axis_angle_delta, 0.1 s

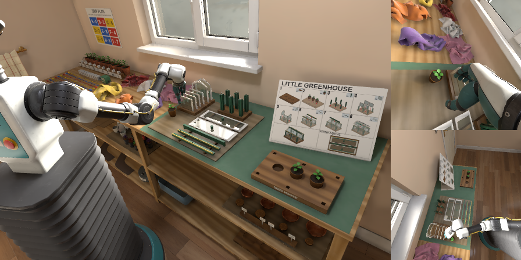R 643 -346 903, -1 1 -100, 94 35 0, 66, tips 15 6 124, 21 87 125, 4 87 125, -12 88 122, -28 90 109. Base. Camera -556 -753 1555, 79 22 -58, 18 -98 -13

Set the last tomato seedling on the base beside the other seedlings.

position: 0.6 2.1 -0.8; rotation: 0.03 0.03 1.00 2.0; gripper: 6.6; thumb: 0.0 -0.1 0.0; index: 0.0 0.0 0.0; middle: 0.0 0.0 0.0; ring: 0.0 -0.1 0.0; little: 0.0 0.0 0.0
base: 0.0 0.0 0.0
